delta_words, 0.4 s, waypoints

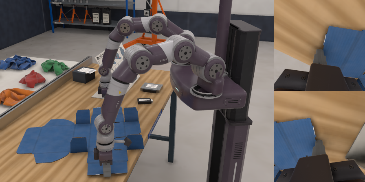R -179 804 1599, 0 100 1, -9 -1 100, 0. L -123 802 990, 1 100 -1, -9 1 100, 0. Base. Camera 821, 0 41 91, 100 1 0

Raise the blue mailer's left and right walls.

R right 4 up 39 near 20 tipnear 1 tipright 1 L left 1 up 39 away 21 tipaway 1 B500500500
